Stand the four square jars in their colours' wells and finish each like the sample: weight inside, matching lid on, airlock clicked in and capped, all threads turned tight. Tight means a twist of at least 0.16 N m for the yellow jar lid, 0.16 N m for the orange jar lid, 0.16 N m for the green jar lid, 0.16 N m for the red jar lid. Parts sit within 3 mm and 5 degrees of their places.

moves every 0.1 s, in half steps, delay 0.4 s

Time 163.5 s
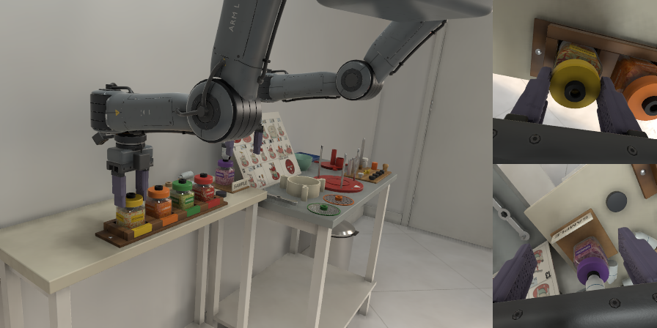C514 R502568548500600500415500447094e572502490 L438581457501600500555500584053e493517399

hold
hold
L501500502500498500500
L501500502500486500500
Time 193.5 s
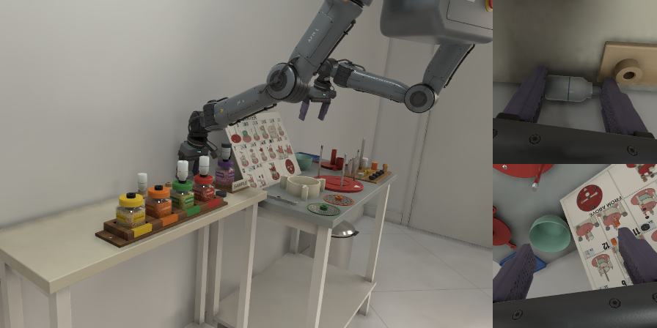C514 R571546638486596524415500448094e652513575 L454598571477595520432499426061e529508506

L522436485501494497500
L522460476505462487500
L522490467508426479500
L523506465509408476500
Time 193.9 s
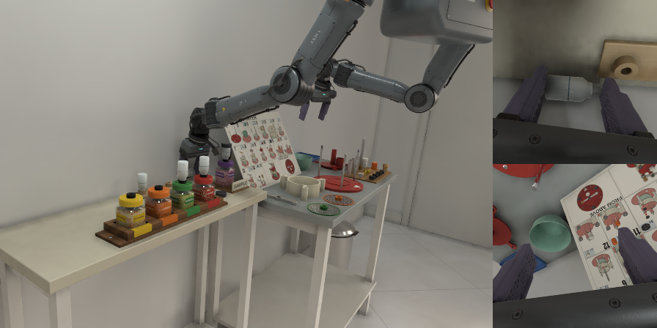C514 R571546638486596523415500448094e652513575 L455594570477595521432499426061e532510503

L522510467509402476500
L521512468507402477500
L521510468503402479500
L522512466502400481500
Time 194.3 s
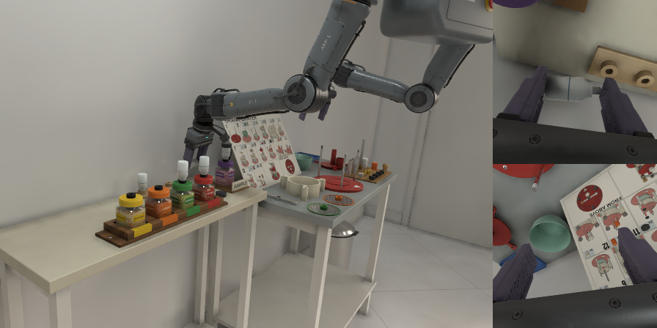C514 R571546638486596523415500448094e652513575 L460585565480596518456507410061e541514501

L522512466500400482500
L521516468499402483500
L519520474498404486500
L515524480496422491500
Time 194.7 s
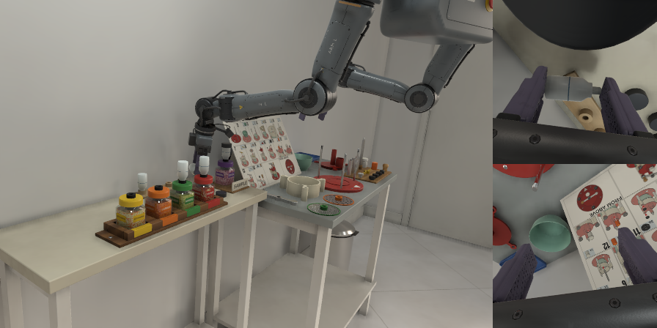C514 R571546638486596524415500448094e652513576 L465587557487599510531514406061e548515506

L509528487495444494500
L504518494496470497500
hold
hold
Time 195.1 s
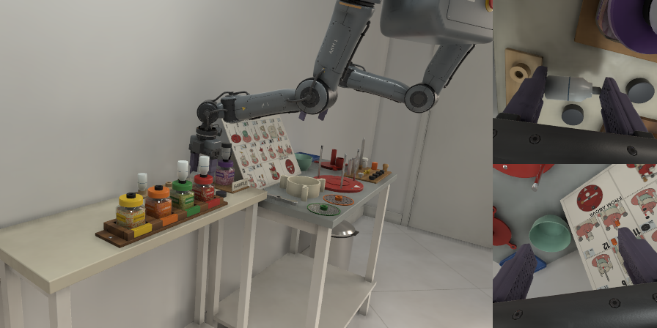C514 R571546638486596524415500448094e652513576 L470591550494600504589507455061e549513511

hold
hold
hold
L500506500
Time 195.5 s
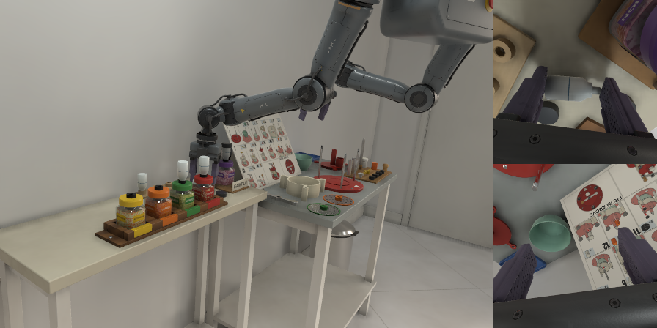C514 R571546638486596524415500448094e652513576 L471595549497600500598503480061e548512514

L500510500
L500510500
L500510500
L500508500
hold
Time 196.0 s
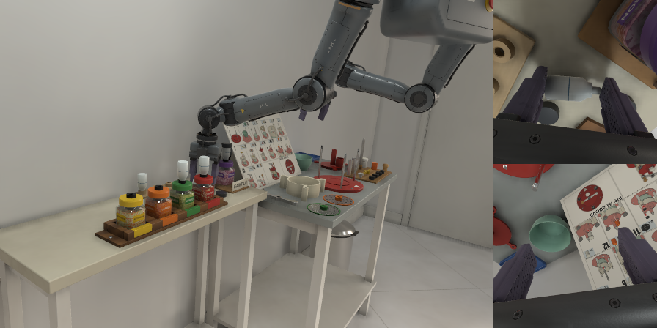C514 R571546638486596524415500448094e652513576 L471595548497600500598503480061e548512514

hold
L500502500500500500511
hold
hold
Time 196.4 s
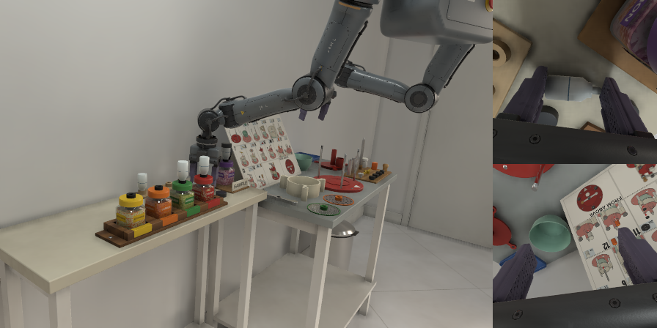C514 R571546638486596524415500448094e652513575 L471597548497600500598503480061e547512515

hold
L499494503
L501478502
L500466500
L501462497
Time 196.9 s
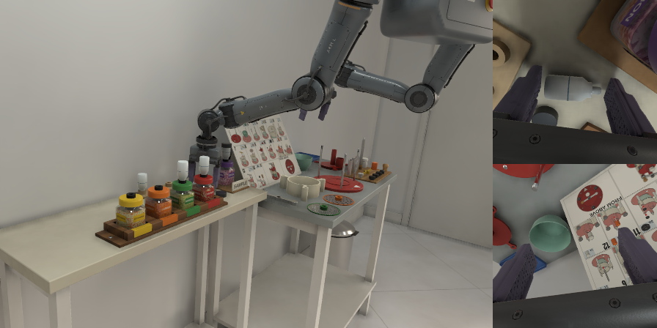C514 R571546638486596524415500448094e652513575 L471598548497600500598503480072e547512515

L502464499
L501480502
hold
hold
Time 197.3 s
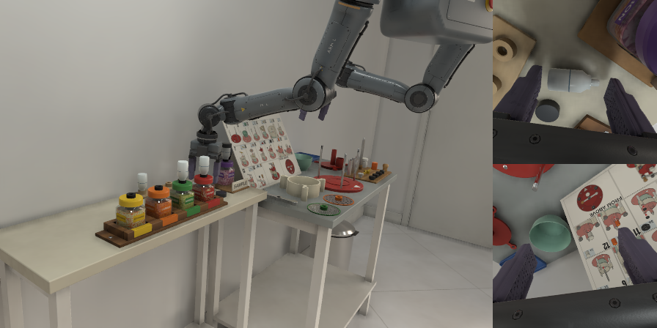C514 R571546638486596523415500448094e652513575 L471592549497600500598503480072e548512514

L496498497500524500472
L493496494499550498500
L493498494499562498500
L495500498499568498500
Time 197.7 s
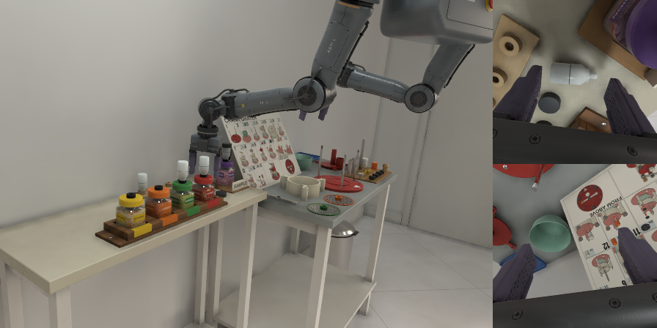C514 R571546638486596523415500448094e652513575 L471588549497600500598503480072e548513512

L496502497499570498500
L496502497499570498500
L495502498499570498500
L495504498499568498500
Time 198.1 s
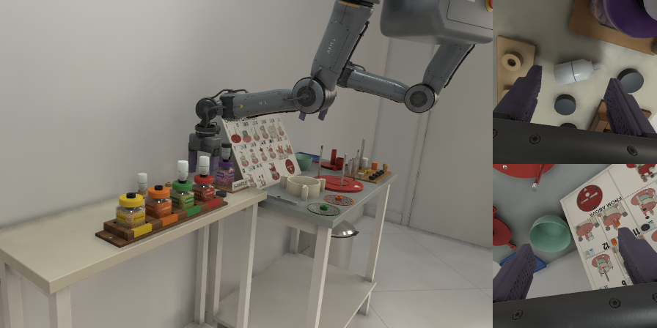C514 R571546638486596523415500448094e652513575 L470588548498600500583502445069e547514509

L496504495499568498500
L496504497502568499500
L497510499502556499500
L495514498499540498500
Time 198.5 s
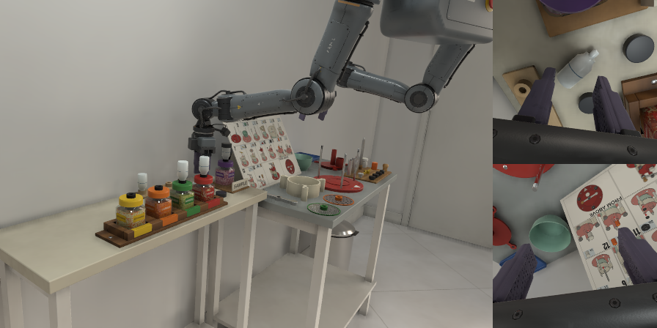C514 R571546638486596523415500448094e652513575 L469588547499600500542500409044e546514505

L496510500500522500500
L498502501
hold
hold
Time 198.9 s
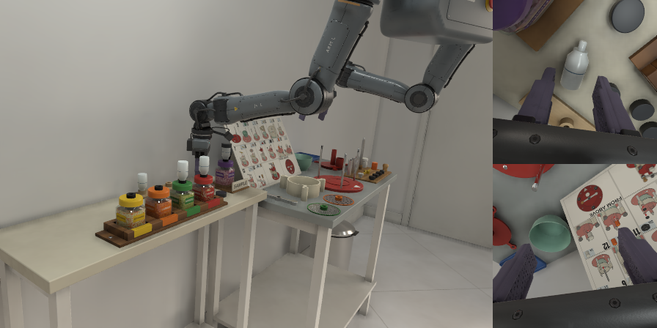C514 R571546638486596523415500448094e652513575 L468590547500600500497500400044e544515502

L500500500500500500500
hold
L500504500
L499520503
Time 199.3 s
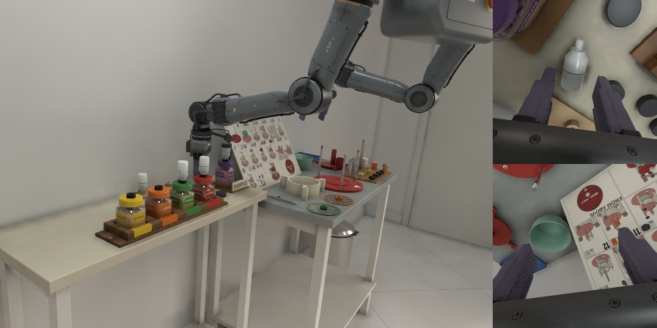C514 R571546638486596524415500448094e652513576 L468591547500600500491500400044e544514502

L499536503
L501540502
L502532499
L500516500
hold
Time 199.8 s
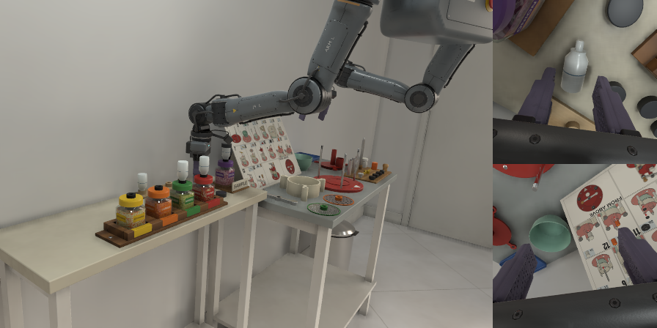C514 R571546638486596524415500448094e652513576 L468593547500600500491500400044e543514502

L500500500
hold
L500502500500500500460
L500500500500500500460
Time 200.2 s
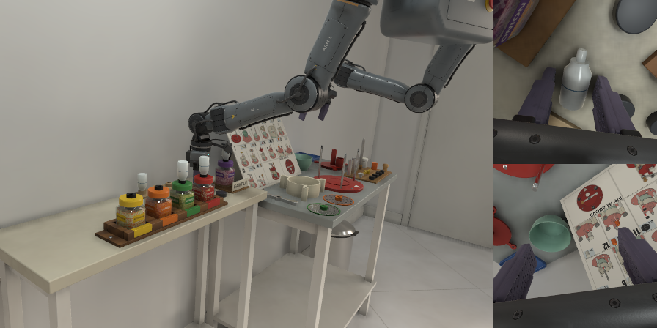C514 R571546638486596524415500448094e652513576 L468600547500600500491500400044e541513504

L500500500500500500460
L500500500500500500460
hold
hold
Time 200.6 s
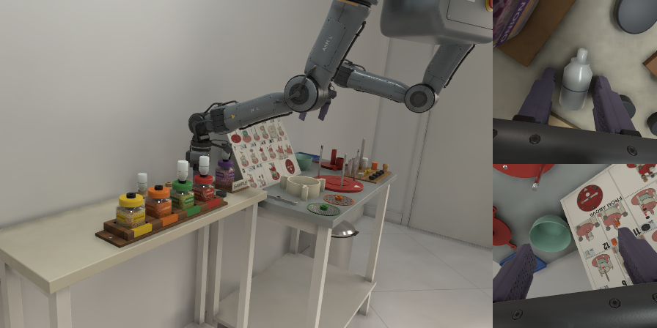C514 R571546638486596524415500448094e652513576 L468600547500600500491500400044e541513504

L500498500
L500486500
L499468498501500502500
L494442492500500515500
L489422481501500530500
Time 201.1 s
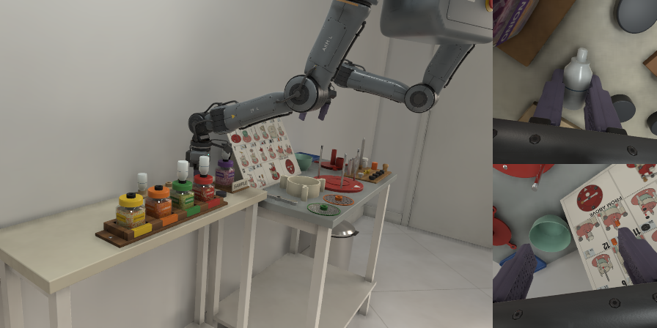C514 R571546638486596524415500448094e652513575 L468600547500600500491500400026e541513504

L484416461503500540500e546520404
L478418444505500544500
L475426428506500546500
L475436419504500547500
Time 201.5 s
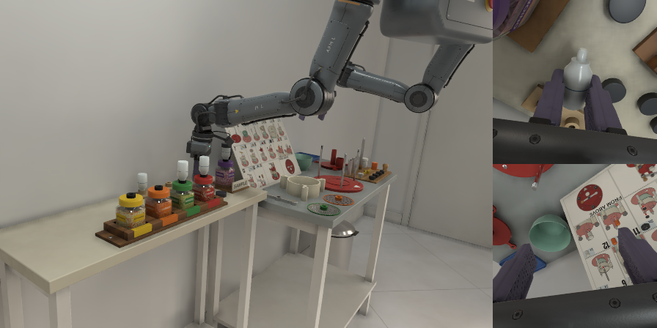C514 R571546639486596524415500448094e652513576 L467592546495600501491500400026e545515500

L475444413504500547500
L472446412504500547500
L473444409504500547500
L474444406504500547500
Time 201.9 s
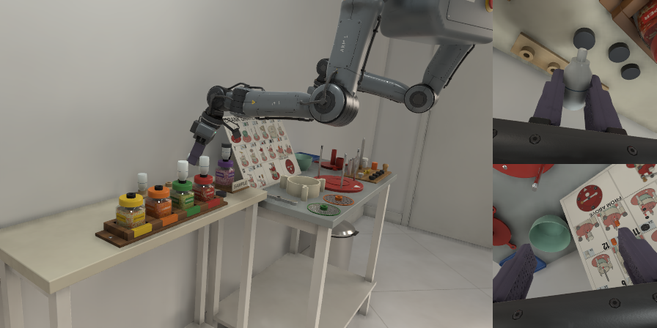C514 R571546638486596523415500448094e652513575 L462573533459591504491500400026e554518477

L474446406504500547500
L475446408504500547500
L476452405504500547500
L476464401504500547500
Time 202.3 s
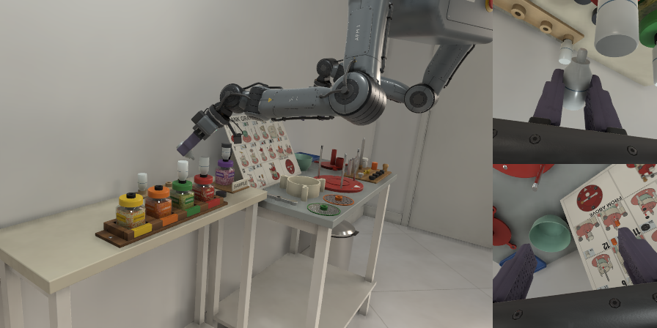C514 R571546638486596523415500448094e652513575 L457560513431572507490500400026e561512453

L478494405504500547500
L480522414504498547500
L487548440505498544500
L493562466504500538500
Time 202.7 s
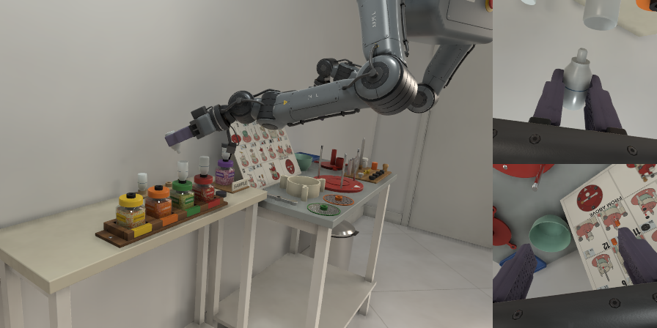C514 R571546638486596523415500448094e652513575 L452550493410544509490500400026e569503438

L499558487501500526500
L501544497500500515500
L500524500502500508500
hold
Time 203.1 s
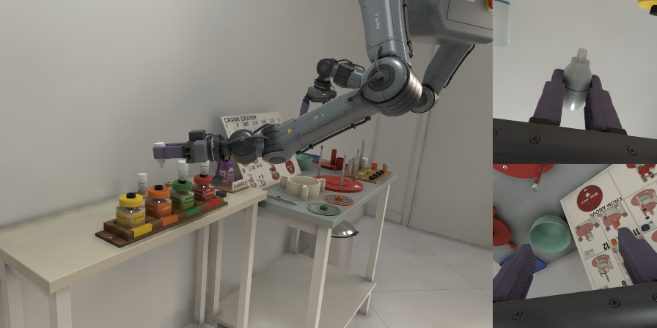C514 R571546638486596523415500448094e652513576 L448556476401511509490500400026e572504439

hold
hold
hold
L500504500
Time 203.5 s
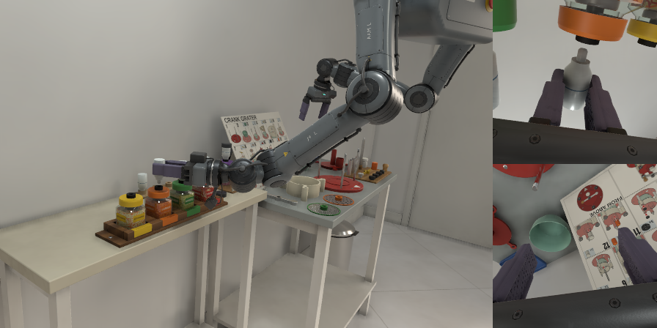C514 R571546638486596524415500448094e652513576 L448564475400500510490500400026e568510450

L502508499
L502510499
L501510497
L499510498
L500510500
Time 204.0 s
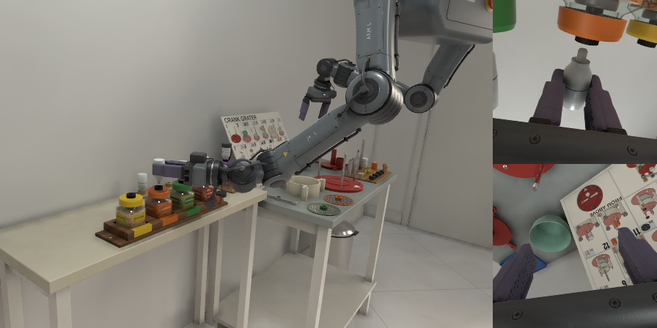C514 R571546638486596524415500448094e652513576 L448564475400500510490500400026e568511450

L501512502
L500512500
L500512500
L502514499
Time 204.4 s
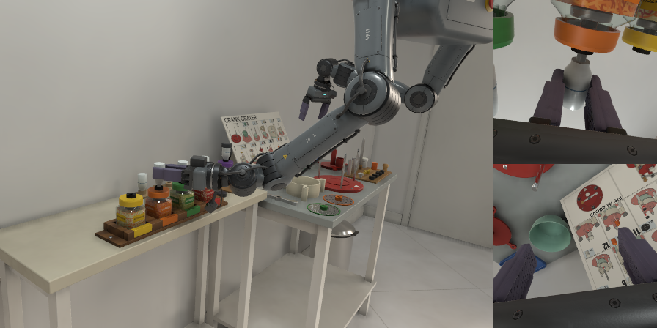C514 R571546638486596524415500448094e652513576 L448566475400500510490500400026e568511451

L502518499
hold
L500510500
L502508499
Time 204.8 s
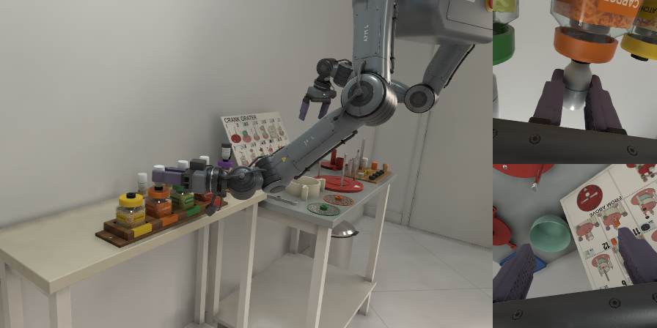C514 R571546638486596524415500448094e652513576 L448568475400499510490500400026e567512453

L502506499
hold
hold
L500500500500500500500
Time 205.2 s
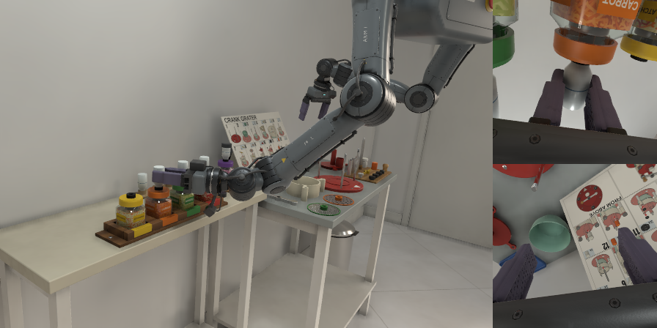C514 R571546638486596524415500448094e652513576 L448568475400499510490500400026e567512453

hold
hold
hold
L500500500500500500518
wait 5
L504502500
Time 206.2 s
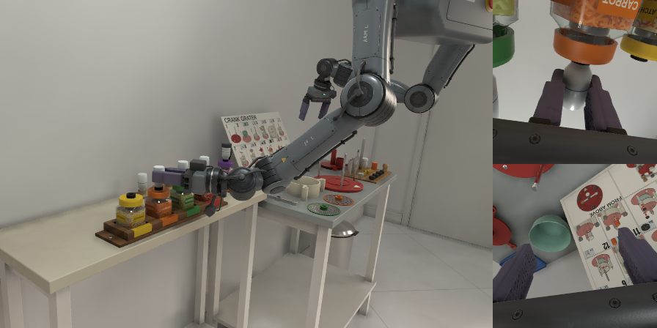C514 R571546638486596524415500448094e652513576 L448568475400499510490500400026e567512453

L523504498499500498500
L542500496500500496500
L552476493500498482500e550464437
L546448499498498468500
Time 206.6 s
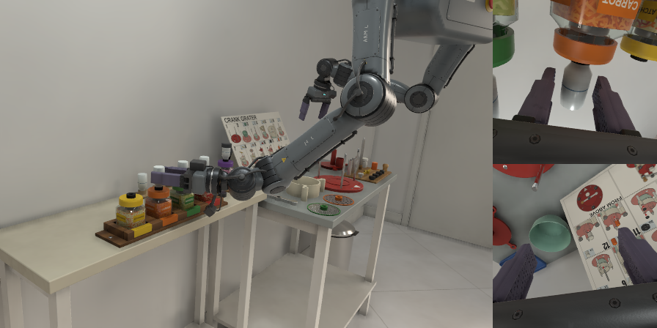C514 R571546638486596524415500448094e652513576 L448568475400499510490500400044e567512453

L517438517497498461500
L484442545498498459500
L461466573499498456500
L455496587499498456500
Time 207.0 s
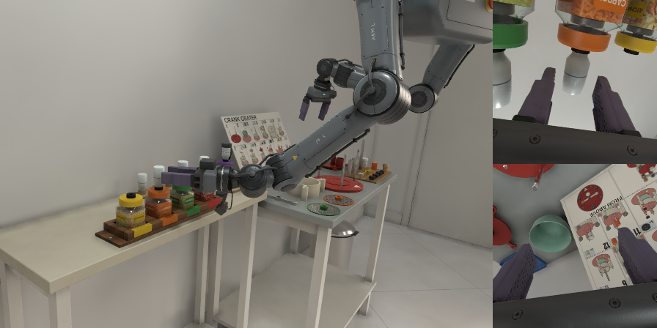C514 R571546639486596524415500448094e652513576 L456566475401506509491501400044e574508446

L454514590498498457500e422530536
L454522590497498455500e414532551
L455526587499496454500e416536570
L455526587499496456500
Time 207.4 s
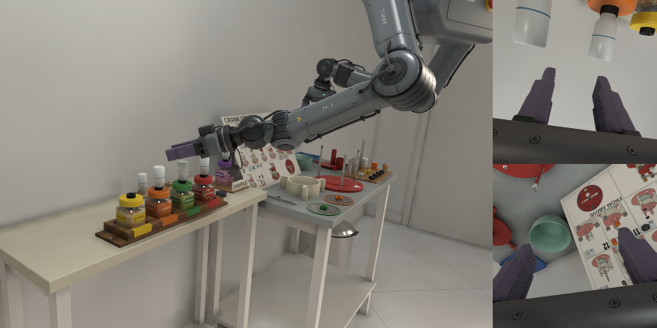C514 R571546638486596523415500448094e652513576 L455555483407537507493502400044e574501435

L455536583498496457500
L455548574498496457500
L459560559498496457500
L464566541497498461500
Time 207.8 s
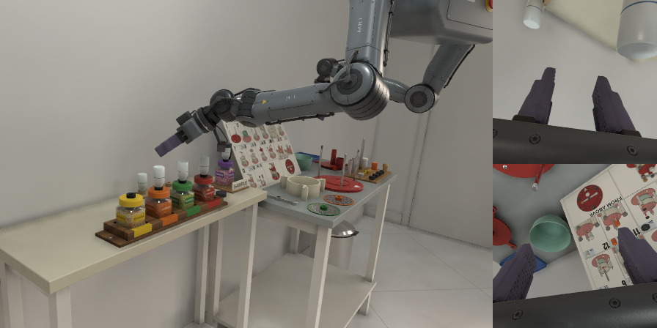C514 R571546638486596524415500448094e652513576 L444560503424565504496502400044e557509447

L473562522498498472500
L484548508499498483500
L494528501
L497508499501500497500
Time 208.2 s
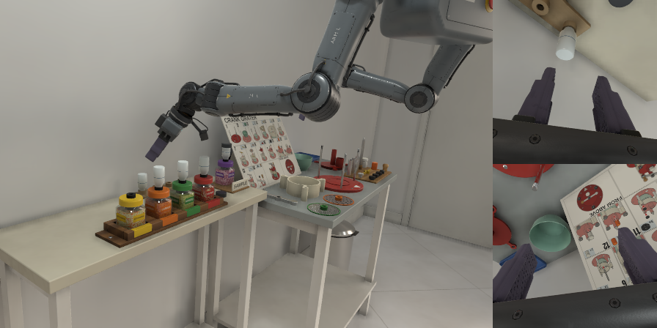C514 R571546638486596524415500448094e652513576 L434570519449586501500501400044e539514472

hold
hold
hold
hold
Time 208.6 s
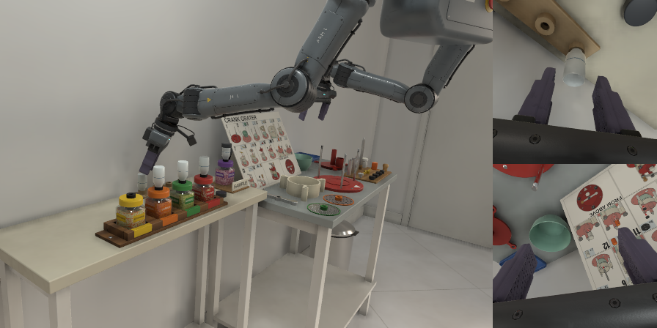C514 R571546638486596524415500448094e652513576 L430581523462593499501500400044e530511484

L492522502
L484542503
L483542501
L487532500
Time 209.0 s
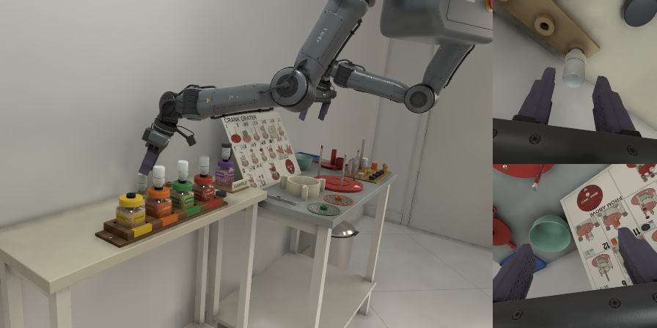C514 R571546638486596524415500448094e652513576 L430581522463593500501500400044e530511484

L495518498
hold
L500500500
hold
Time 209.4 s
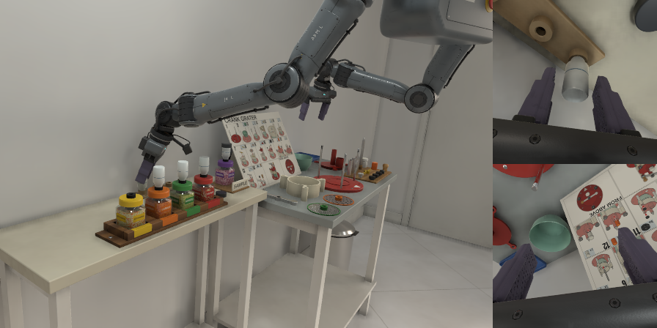C514 R571546638486596524415500448094e652513576 L427589523463593500501500400044e526509487

L500500500500500500460
L500500500500500500460
L500500500500500500460
hold
L500500500500500500471
hold
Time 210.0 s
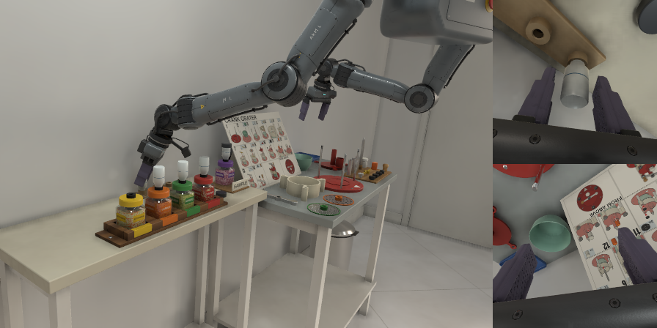C514 R571546638486596524415500448094e652513576 L426590523463593500501500400044e524508488

L500498500
L500486500
L500470496500498500500
L503448479500492500500
L508434456499484498500
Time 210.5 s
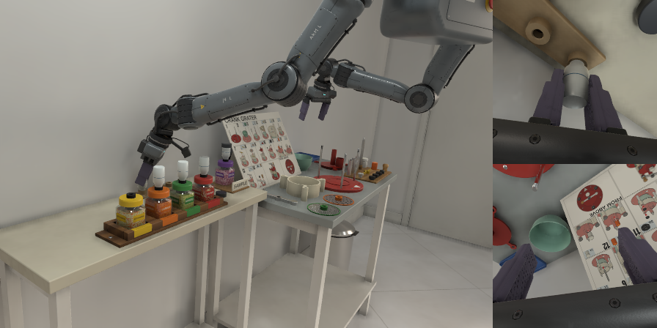C514 R571546638486596524415500448094e652513576 L426590523463593500501500400027e524508488

L512446426499480498500
L515464405499478498500
L518476397499478498500
L517478395500478500500
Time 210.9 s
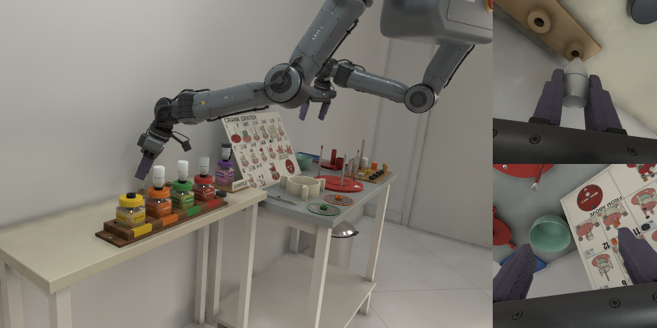C514 R571546639486596524415500448094e652513576 L427583521463593499504500400027e527510485

L517478395500476500500
L517478395499476498500
L518478397498478501500
L517478399498478501500
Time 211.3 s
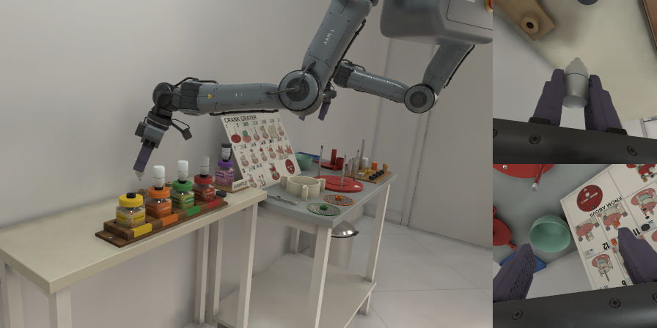C514 R571546638486596523415500448094e652513575 L430574502464593493520500402027e535513477

L516480402498478501500
L513484414500480500500
L512494435500486500500
L509502458498492501500
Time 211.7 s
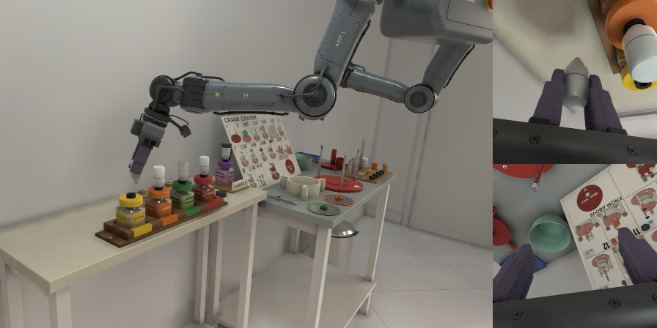C514 R571546638486596523415500448094e652513575 L434568478466593487537500407027e542514472

L504504480498496501500
L499502494
hold
hold
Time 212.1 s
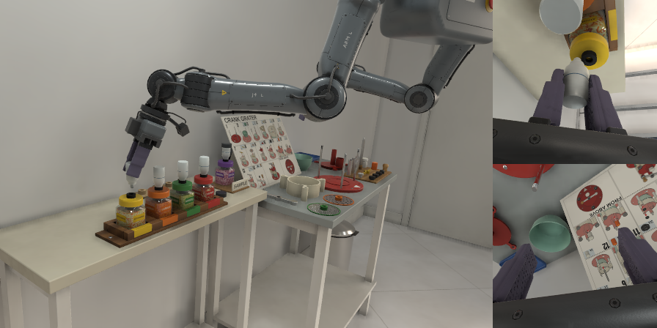C514 R571546638486596523415500448094e652513575 L437565460468593482549500413027e545515469

hold
hold
L500504500
L501510497
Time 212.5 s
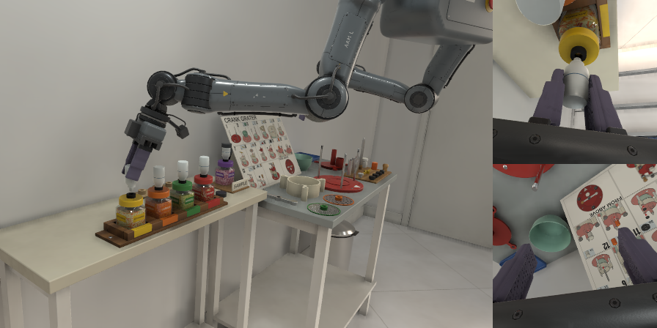C514 R571546638486596524415500448094e652513576 L437566457468593481551500414027e546514468

L501512497
L499510498
L500510500
L500510500
L500512500
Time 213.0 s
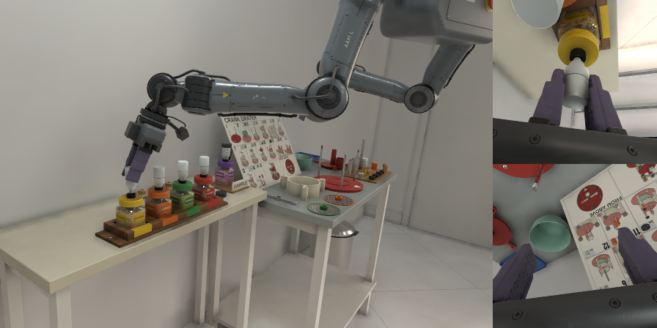C514 R571546638486596524415500448094e652513576 L438567457468593481551500414027e546514468

L500512500
L500512500
L503516501
L503516501
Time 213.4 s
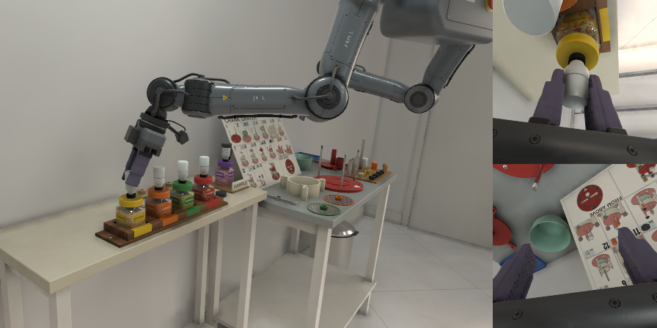C514 R571546638486596524415500448094e652513576 L437570457468593481551500414027e546514468

L503512501
L503508501
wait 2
L501500502
hold
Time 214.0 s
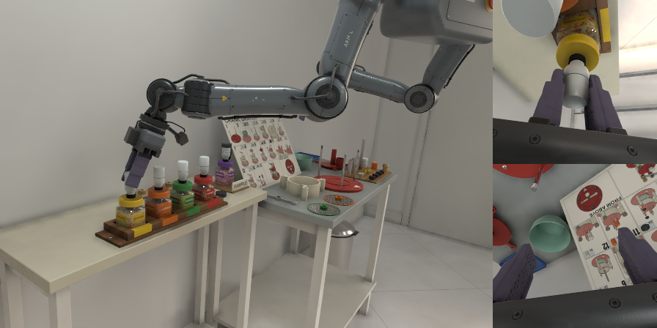C514 R571546638486596523415500448094e652513576 L437570457468593481551500414027e545514468

hold
hold
L500500500500500500513
hold
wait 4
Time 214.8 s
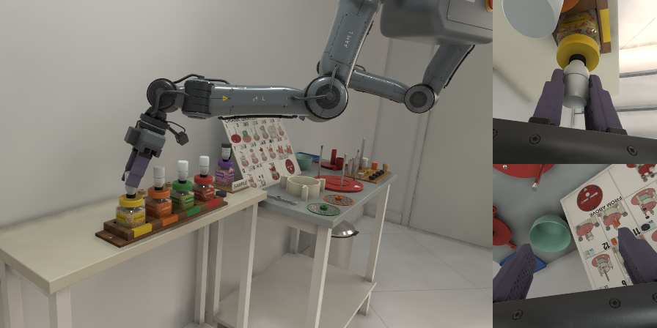C514 R571546638486596524415500448094e652513576 L437570457468593481551500414027e545514468

L500496500
L500482500
L500468500
L500462500
L496464497
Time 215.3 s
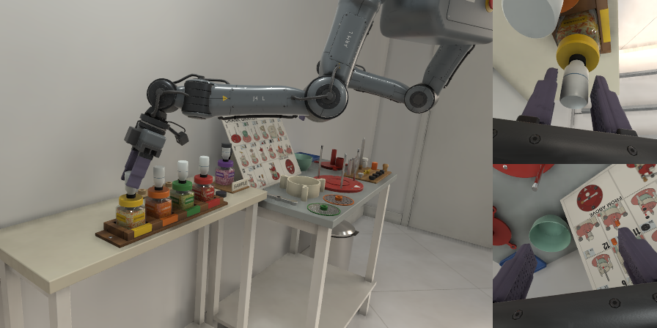C514 R571546638486596524415500448094e652513576 L437570457468593481551500414040e545514468

L489478494
L485490492
hold
hold
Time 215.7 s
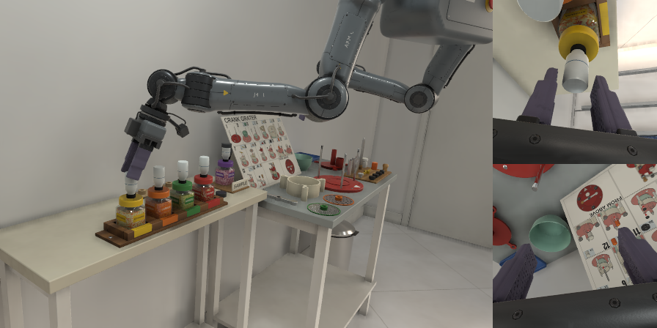C514 R571546638486596524415500448094e652513576 L437564457468593481551500414040e546514468

hold
hold
L498500501500500500460
hold
